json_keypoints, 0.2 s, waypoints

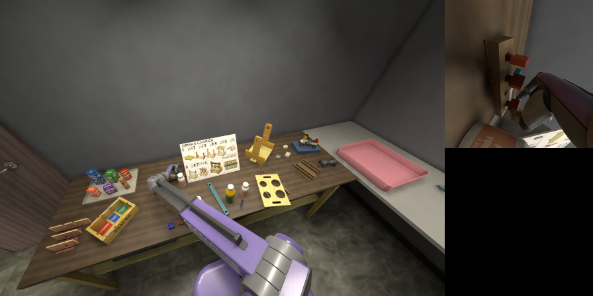R 770 220 46, 12 -85 -51, 99 13 1, 3, tips 15 32 121, 15 65 123, 6 33 79, -8 29 71, -17 30 62. Base. Camera 36 146 897, 70 -23 -67, -31 -95 0
{"arm": {"points": [756.1, 321.9, 107.8, 759.1, 218.2, 46.3, 781.6, 221.3, 46.5], "thumb": [15.1, 31.5, 120.7], "index": [15.3, 65.4, 122.6], "middle": [6.4, 33.0, 78.8], "ring": [-8.4, 29.1, 71.4], "little": [-16.8, 30.2, 62.2]}, "base": [0.0, 0.0, 0.000]}

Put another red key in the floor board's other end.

{"arm": {"points": [756.0, 323.0, 117.5, 760.2, 219.6, 56.1, 780.0, 222.2, 56.2], "thumb": [19.4, 63.7, 104.8], "index": [21.7, 31.4, 108.4], "middle": [6.4, 32.0, 74.8], "ring": [-8.4, 28.1, 67.4], "little": [-15.7, 30.5, 59.4]}, "base": [0.0, 0.1, 0.000]}
